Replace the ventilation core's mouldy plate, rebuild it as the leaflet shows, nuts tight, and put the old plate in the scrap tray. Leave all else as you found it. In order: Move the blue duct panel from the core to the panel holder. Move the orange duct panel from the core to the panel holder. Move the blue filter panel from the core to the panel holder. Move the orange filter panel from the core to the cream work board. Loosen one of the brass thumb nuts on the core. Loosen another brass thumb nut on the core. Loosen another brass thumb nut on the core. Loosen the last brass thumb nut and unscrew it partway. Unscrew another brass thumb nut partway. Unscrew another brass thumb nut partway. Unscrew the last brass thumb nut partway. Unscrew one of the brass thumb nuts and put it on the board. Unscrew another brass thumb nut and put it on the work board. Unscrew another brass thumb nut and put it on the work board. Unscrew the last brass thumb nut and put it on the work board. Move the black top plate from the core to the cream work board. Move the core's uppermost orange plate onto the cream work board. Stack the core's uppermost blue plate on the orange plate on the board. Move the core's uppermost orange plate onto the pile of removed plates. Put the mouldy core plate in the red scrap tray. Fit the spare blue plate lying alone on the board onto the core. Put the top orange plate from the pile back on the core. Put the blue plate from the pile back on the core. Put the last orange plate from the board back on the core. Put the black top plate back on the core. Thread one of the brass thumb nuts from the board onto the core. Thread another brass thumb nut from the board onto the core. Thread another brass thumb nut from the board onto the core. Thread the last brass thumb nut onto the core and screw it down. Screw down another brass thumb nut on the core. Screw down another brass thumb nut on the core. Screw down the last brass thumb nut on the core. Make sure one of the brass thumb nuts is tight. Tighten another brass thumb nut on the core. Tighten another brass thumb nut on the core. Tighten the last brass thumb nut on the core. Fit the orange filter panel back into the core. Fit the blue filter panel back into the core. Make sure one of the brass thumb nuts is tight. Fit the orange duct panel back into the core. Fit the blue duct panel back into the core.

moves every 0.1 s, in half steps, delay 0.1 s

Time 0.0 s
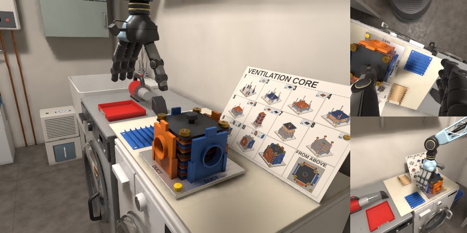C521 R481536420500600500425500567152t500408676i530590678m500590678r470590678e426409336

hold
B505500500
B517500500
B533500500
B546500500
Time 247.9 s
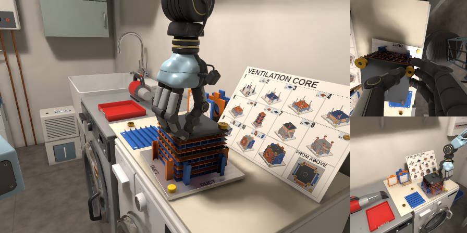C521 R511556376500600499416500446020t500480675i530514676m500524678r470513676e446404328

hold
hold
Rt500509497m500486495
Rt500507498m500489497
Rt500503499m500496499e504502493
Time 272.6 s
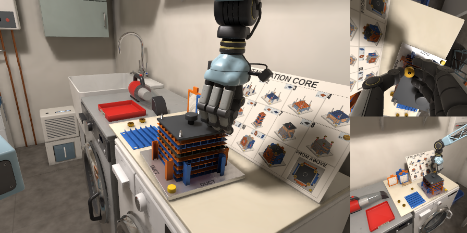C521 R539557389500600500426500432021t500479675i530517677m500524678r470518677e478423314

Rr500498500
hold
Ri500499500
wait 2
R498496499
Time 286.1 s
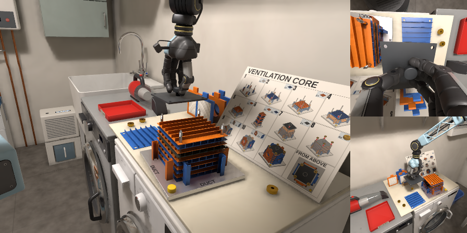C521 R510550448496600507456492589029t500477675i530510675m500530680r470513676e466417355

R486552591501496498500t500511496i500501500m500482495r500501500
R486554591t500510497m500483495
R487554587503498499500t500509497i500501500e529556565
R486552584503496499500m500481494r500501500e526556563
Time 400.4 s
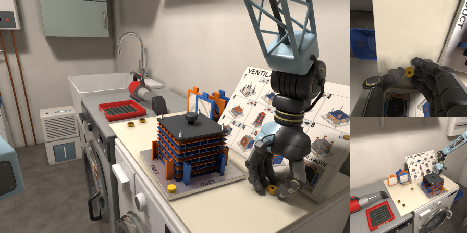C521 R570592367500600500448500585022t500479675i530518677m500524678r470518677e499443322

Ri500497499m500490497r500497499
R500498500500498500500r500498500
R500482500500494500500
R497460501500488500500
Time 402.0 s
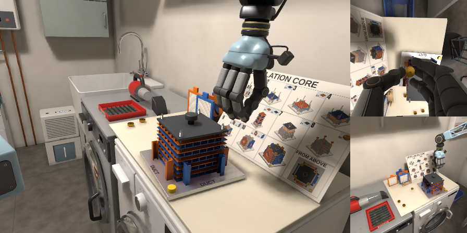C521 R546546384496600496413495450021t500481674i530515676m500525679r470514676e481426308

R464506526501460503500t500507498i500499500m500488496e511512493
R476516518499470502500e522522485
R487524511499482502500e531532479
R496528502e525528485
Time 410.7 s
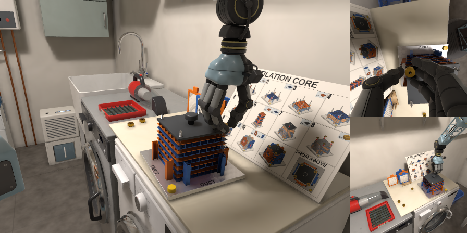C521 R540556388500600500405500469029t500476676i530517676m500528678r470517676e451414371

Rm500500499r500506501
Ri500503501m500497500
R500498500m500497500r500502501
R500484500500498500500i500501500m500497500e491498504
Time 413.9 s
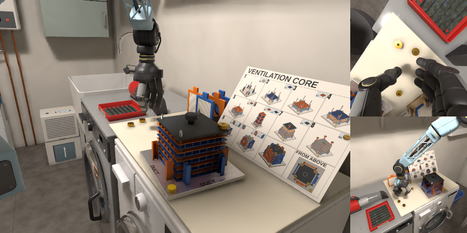C521 R480576474501600499530500595034t500470676i530527678m500527678r470527678e459429390

R474534536502442501500e523534525
R484530523500460500500e519528518
R492528509500474500500
R499518502503488499500
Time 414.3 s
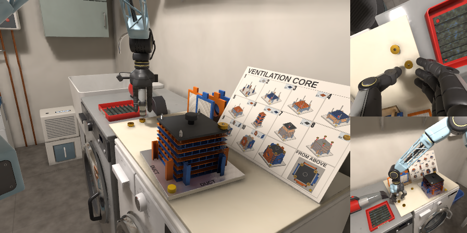C521 R474583482500600499487501599034t500470676i530527678m500527678r470527678e464437396

R501506498503496499500
hold
hold
R498516496499502502500
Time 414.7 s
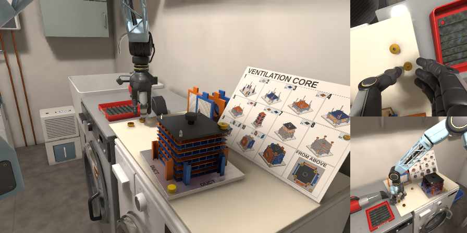C521 R474585482501600500481500598034t500470676i530527678m500527678r470527678e465438396

R497528494
R499532495
R499524497
R499514497
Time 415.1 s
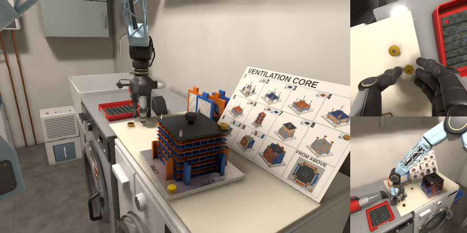C521 R474590481500600500482500598034t500470676i530527678m500527678r470527678e466440398

hold
R500502500
hold
Rt500501500i500498500m500498500r500498500
Rt500505500i500495500m500495500r500495500
Rt500508500
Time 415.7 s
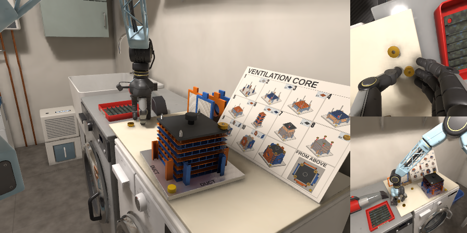C521 R473592481500600500482500598033t500470676i530526678m500527678r470527678e466441399

Rt500505500i500495500m500495500r500495500
Rt500505500i500495500m500495500r500495500
Rt500505500i500495500m500495500r500495500
Rt500506500m500499500
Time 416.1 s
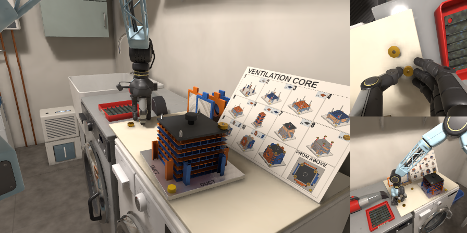C521 R474592481500600500482500598024t500474676i530520678m500522678r470521678e466441399

Rt500504498i500500499m500498499r500499499
Rt500508497i500498499m500496498r500498499
Rt500511495i500497498m500493497r500497498
Rt500511496i500496499r500497499
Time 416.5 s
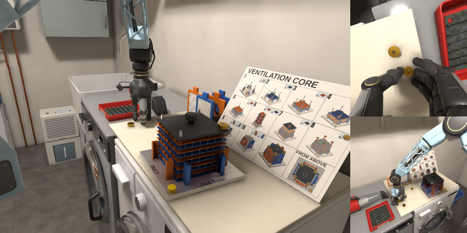C521 R474592481500600499482501598022t500476676i530518677m500521678r470518677e466441399

Rm500492498r500497499
R500498500500498500500
R500482500m500491498
R501466498500494500500i500499500m500490497r500499500
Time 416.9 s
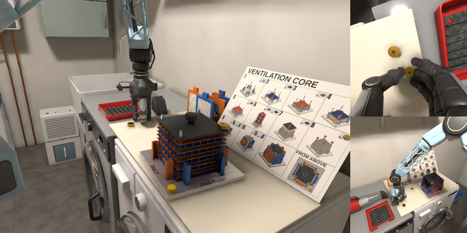C521 R473591481500600500481500598021t500479675i530514676m500523679r470515676e466441399

R505456484500482500500m500488497r500499500
R512456468500472500500
R518454448502460501500
R524450435502452501500
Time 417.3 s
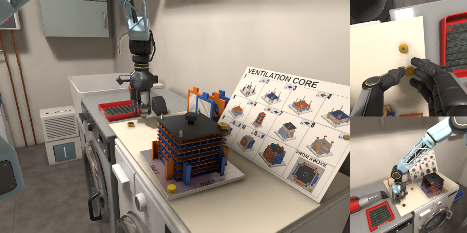C521 R475583476500600500466500594021t500479675i530514676m500523679r470514676e467436393

R526448423501446503500
R529448418499442502500t500508498i500499500m500487496r500499500
R529450418499442502500e521470404
R528452419501444503500
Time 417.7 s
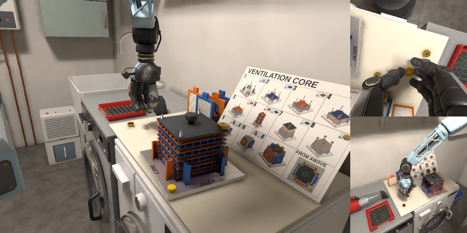C521 R481571460499600501431499573021t500479675i530513676m500523679r470513676e470427375

R527454421501446503500
R526456423499446502500
R527456425499448502500i500499500m500486495r500499500
R527456425498448503500
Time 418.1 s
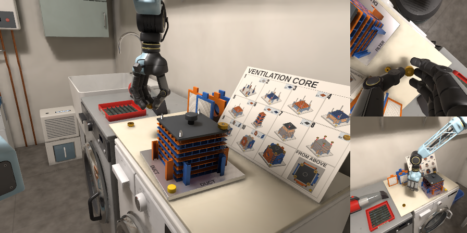C521 R486562443498600501408498539021t500479675i530513676m500523679r470513676e472421355

R525456424498448503500
R527458425499448502500
R526460427499450502500e499492418
R528466424498450503500e500496419
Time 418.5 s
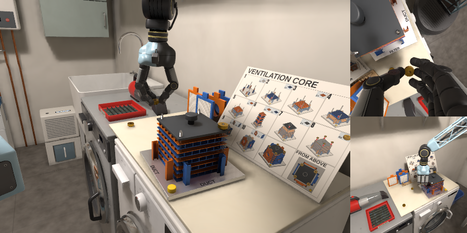C521 R492552427497600500400497501020t500479675i530512676m500523679r470512676e471417337

R528470419498448503500e499500421
R527476417498448503500
R529482415499446502500
R532488412499446502500
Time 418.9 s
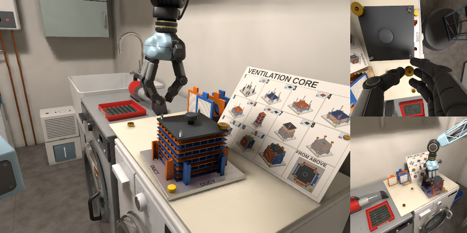C521 R498546410495600498407495463020t500479675i530512676m500523679r470512676e470417319

R533490408498444503500
R530490409496444502500
R527494417497448501500
R523498428497456501500e517540415
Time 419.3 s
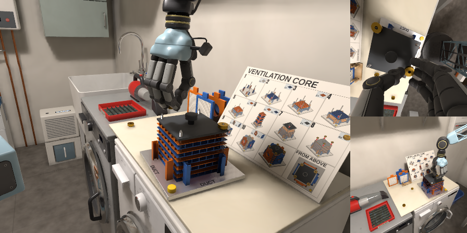C521 R505544391496600496430494429020t500479675i530512676m500523679r470512676e470420301

R520504438497462501500e534558413
R520512449499468502500e540564424
R513520466499474502500e541564441
R507526481497482501500e542560460
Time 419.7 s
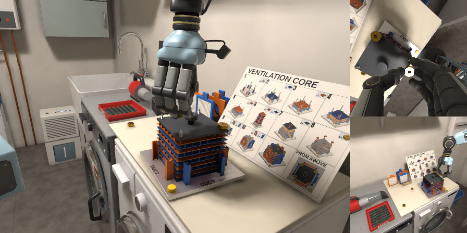C521 R509545378496600494452493413020t500479675i530512676m500523679r470512676e475430283

R502528492e536546477
R498524499e527530490
Re513514498
R499504502
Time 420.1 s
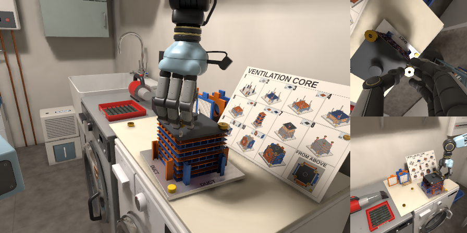C521 R510550376496600493457492410020t500479675i530512676m500523679r470512676e483440277

hold
hold
R502500501
R506502501502500501500
R508506502503500502500t500507498m500485495
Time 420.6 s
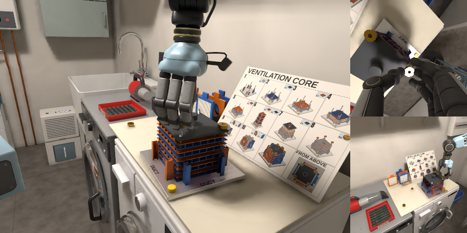C521 R510551376496600493457492410020t500479675i530512676m500523679r470512676e483441277

R504508500
R500510500
R497510501
R500510500t500507498m500486495
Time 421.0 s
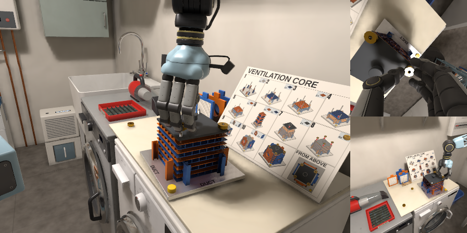C521 R511552377495600494457493410021t500478676i530512676m500522679r470512676e484443276

R500510500r500501500
R500510500i500501500m500488496
R500498500
Rm500486496
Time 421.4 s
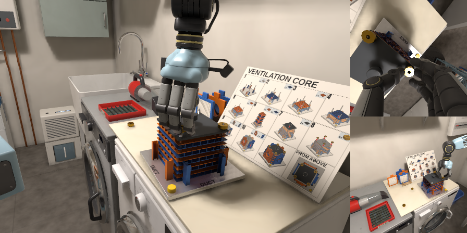C521 R511554377495600494457493410021t500478676i530512676m500522678r470513676e485443277

hold
hold
R502500501
hold
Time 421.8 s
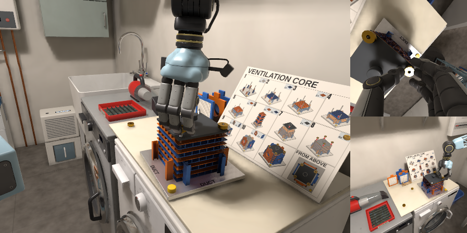C521 R511554377495600494457493410021t500478676i530513676m500522679r470513676e485443277

hold
R500500500
hold
R498504499
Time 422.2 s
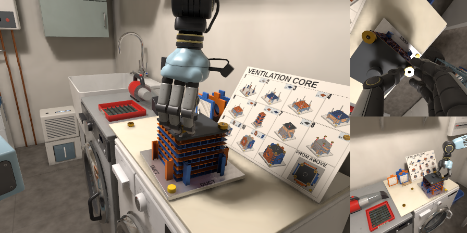C521 R511554377495600494457493410021t500478676i530513676m500523679r470513676e485443277

R500508500
R500510500
R500510500
R500510500t500507498m500487495
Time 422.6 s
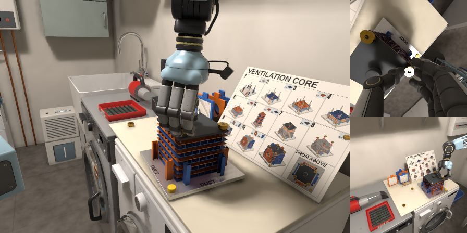C521 R511555376495600494457493410021t500478676i530513676m500522679r470513676e485443277

R500510500
R502506501t500506498m500488496
R500500500m500486495
hold
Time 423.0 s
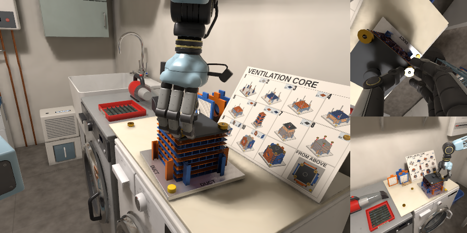C521 R510556376496600495457493410021t500479676i530513676m500523679r470513676e486444277

R500500500
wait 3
R502500501503522499500t500507498i500499500m500485495r500499500
R503502499505546496500t500508498
R501500498504570493500
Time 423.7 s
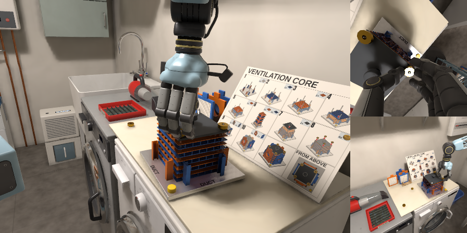C521 R510556376495600496451494413021t500479676i530513676m500523679r470513676e485443277

R501500498503586495500t500506498m500487496
R501502498503594495500e457444531
R502500497501594494500t500505498i500501500m500488496r500501500
R502500497500596496500m500489497r500502501
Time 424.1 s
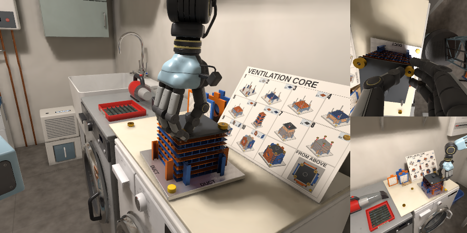C521 R511556376498600500411498455021t500479676i530512676m500523679r470512676e476432281

R501502498501598498500t500504499i500502501
R502500497501600498500
R502500497500602500500m500488496e460454558
R501500498500604500500
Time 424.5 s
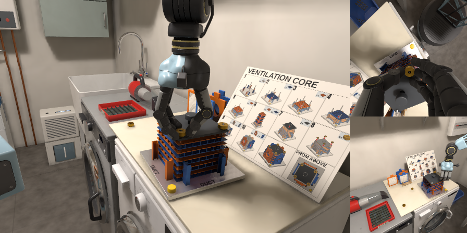C521 R511556376500600500403500525021t500479676i530513677m500524679r470514677e466420292

R502502497500604500500m500489497
R499500497500604500500t500503499e464466558
R499500497500604500500m500489498r500501500
R499502497500602500500i500501500m500490498
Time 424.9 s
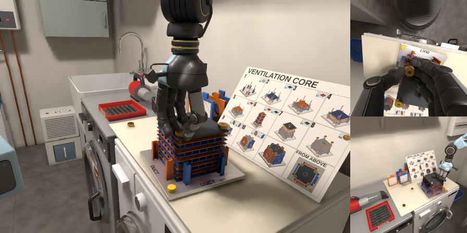C521 R510556375500600500448500586021t500479676i530514677m500523679r470514677e458411305

R499500497500600500500t500503499
R498500496500600500500r500501500e474484541
R497502498500600500500
R497502498500598500500
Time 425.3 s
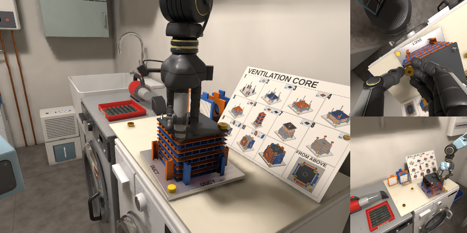C521 R510556375500600500521500598022t500478676i530514677m500523679r470515677e451407315

R498500499500598500500m500490497
R498500499500596500500r500499500
R497502501502594501500t500504498m500488496e488494525
R497500501502594501500i500499500
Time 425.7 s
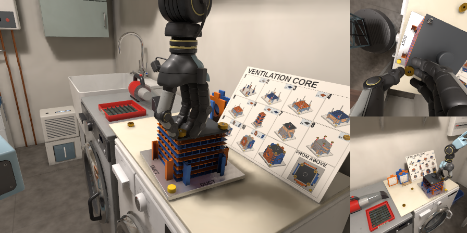C521 R510556375501600500580499559021t500478676i530515677m500523679r470515677e447404323

R497500501499592502500t500505498
R496500502499592502500t500507498m500488496r500499499
R497500501500590500500t500508497i500498499m500487496r500498499
R497500501500590500500e493498517
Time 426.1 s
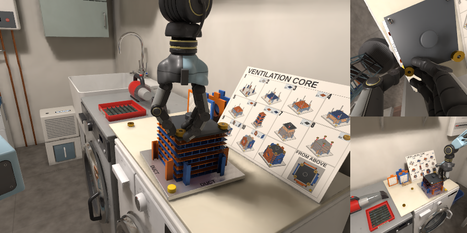C521 R510556376500600500600500494021t500478676i530514677m500523679r470514677e444403329

R499500502500590500500
R499500502502590501500m500486496
R498500503502590501500t500508497
R499500502500590500500t500509497
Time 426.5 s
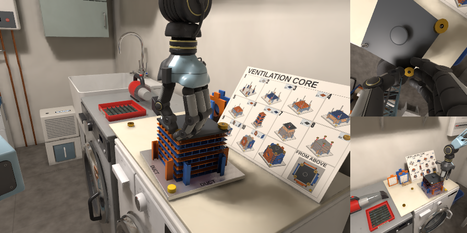C521 R510556376501600500574500433021t500478676i530512676m500522679r470513676e442403333

R501500503500590500500m500486495
R501500503500590500500
R502500501502590501500e498500511
R502500501502590501500
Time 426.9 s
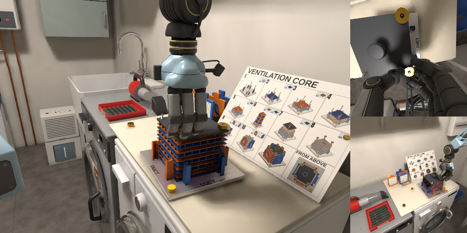C521 R510556376501600500516500401021t500479676i530512676m500523679r470513676e441402337

R502500501500590500500t500507498
R502500501500590500500
R502500501500590500500
R503500499502586501500
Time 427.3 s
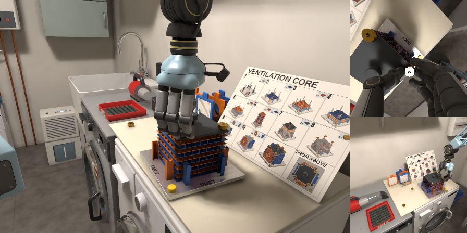C521 R510556376501600500451500413021t500479676i530512676m500523679r470513676e440402340

R502500501502560501500
R502500501500524500500m500488496
Rt500506498
hold
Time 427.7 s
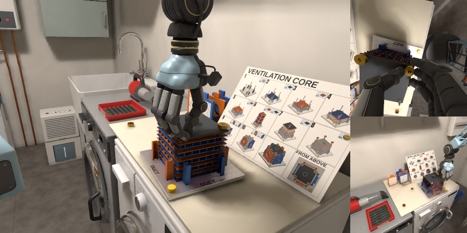C521 R510556376500600500419501442021t500479676i530512676m500523679r470513676e439402342

Rt500505498m500489497
Rt500502499m500495499
Rt500499500m500501500
Ri500501500r500501500
R500500500t500499500i500502500r500502500
Rt500499500m500500499
Rt500497500i500503500m500502500r500503500
Rt500494500i500508501m500505500r500508501
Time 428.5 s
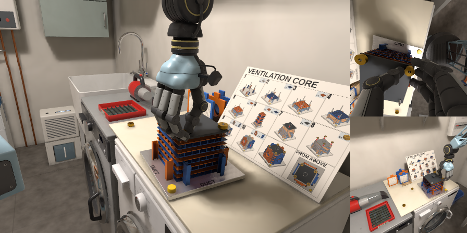C521 R511556376500600500419501441025t500477676i530514676m500525679r470514676e439402342

Rt500493500i500511501m500506499r500511501
Rt500495500i500510501m500503499r500510501
Ri500507501m500500499r500507501
Rm500498500
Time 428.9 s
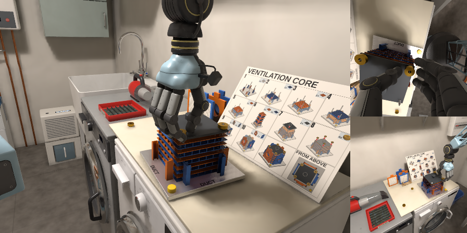C521 R511556376500600500419501441036t500471676i530524677m500530678r470524677e439402342

R500498500m500497500
R500484500m500498500
R500468500
R495460509500490500500
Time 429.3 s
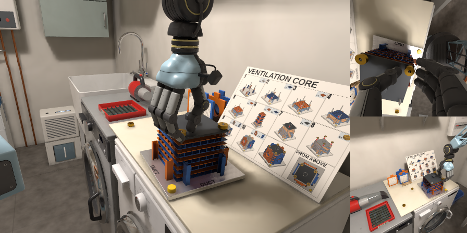C521 R511555376500600500419501441034t500470676i530527678m500528678r470527678e438402342

R489464519500474500500
R482470536500458500500
R473476554500448500500e486496496
R465484572500436500500e492500502
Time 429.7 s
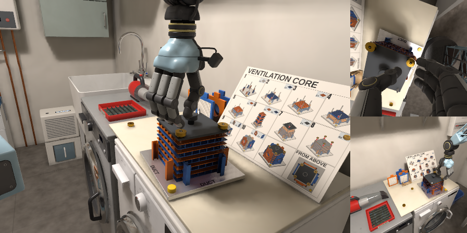C521 R508548380501600501431501428034t500470676i530527678m500528678r470527678e432400340

R461492584500424500500e500502512
R454500591499418502500e506504517
R452504595500418500500e513506521
R454510596500418500500e518508524
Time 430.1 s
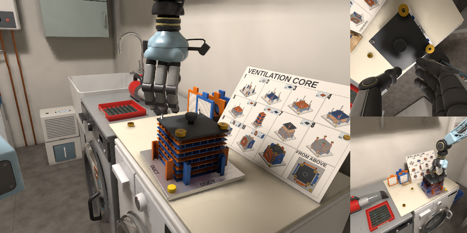C521 R500545397500600500477500403034t500470676i530527678m500528678r470527678e432400342

R455514594500418500500e526512527
R454526591500418500500e536516530
R456534588502418501500
R457542586502416501500
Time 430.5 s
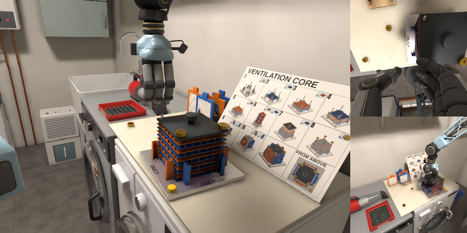C521 R490549417501600499538499408034t500470676i530527678m500528678r470527678e437403348

R458548584502416501500
R458550584502418501500
R461550584503418499500
R460552581501418498500e559544553
